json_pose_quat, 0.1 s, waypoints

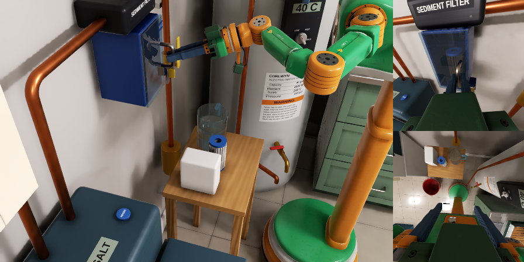R 228 19 1212, 0 0 -100, 0 -100 0, 80. L 522 321 1121, 90 29 -31, 31 -95 0, 10. Camera 216 1123 1593, 22 -74 -64, -96 -30 1
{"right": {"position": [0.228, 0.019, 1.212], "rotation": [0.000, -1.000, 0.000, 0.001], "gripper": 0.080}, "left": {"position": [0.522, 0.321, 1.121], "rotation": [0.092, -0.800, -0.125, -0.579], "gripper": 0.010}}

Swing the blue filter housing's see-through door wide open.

{"right": {"rotation": [0.001, -1.000, 0.000, 0.000]}, "left": {"position": [0.514, 0.325, 1.120], "rotation": [0.077, -0.804, -0.103, -0.581], "gripper": 0.000}}
